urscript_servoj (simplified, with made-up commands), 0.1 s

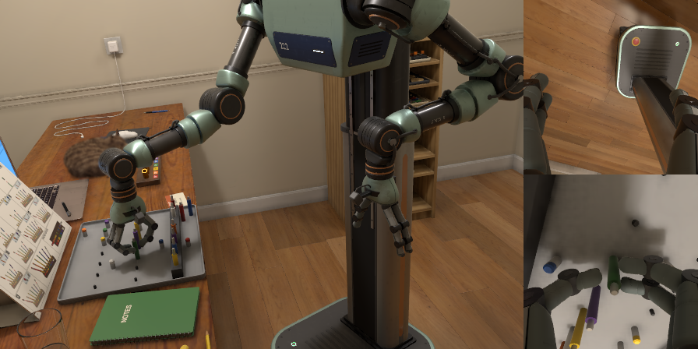R joints 31 -9 52 -8 -84 -3, 569 -153 782, 0 0 -100, 99 15 0, 16, tips 0 -17 129, 12 16 131, -12 16 131. L joints -57 14 141 8 -83 101, 131 260 840, 0 0 -100, 0 -100 0, 126, tips 0 75 145, 12 -74 147, -12 -74 147. Torso joints 788. Base. Camera 817 960 1429, -45 -80 -40, -84 53 -9
right: servoj([0.5486, -0.1565, 0.9006, -0.1329, -1.4576, -0.0550])
right: rq_move(223)
right: set_thumb([0.000, -0.017, 0.129])
right: set_index([0.012, 0.016, 0.131])
right: set_middle([-0.012, 0.016, 0.131])
left: servoj([-0.9959, 0.2399, 2.4551, 0.1325, -1.4470, 1.7567])
left: rq_move(0)
left: set_thumb([0.000, 0.075, 0.145])
left: set_index([0.012, -0.074, 0.147])
left: set_middle([-0.012, -0.074, 0.147])
set_torso([0.788])
set_base([0.000, 0.000, 0.0000])

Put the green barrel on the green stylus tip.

right: rq_move(242)
right: set_thumb([0.000, -0.013, 0.129])
right: set_index([0.012, 0.011, 0.131])
right: set_middle([-0.012, 0.011, 0.131])
